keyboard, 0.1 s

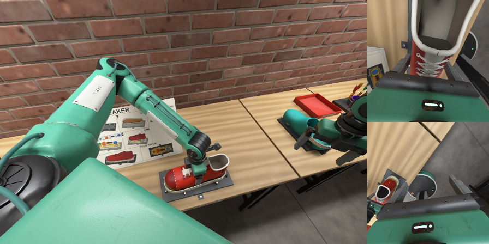R 442 430 258, 0 100 0, 88 0 -48, 110. L 48 635 287, 0 100 -1, 24 -1 -97, 88. Base. Camera 712, 0 73 68, 100 0 0

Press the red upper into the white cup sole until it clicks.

L> f1 x10
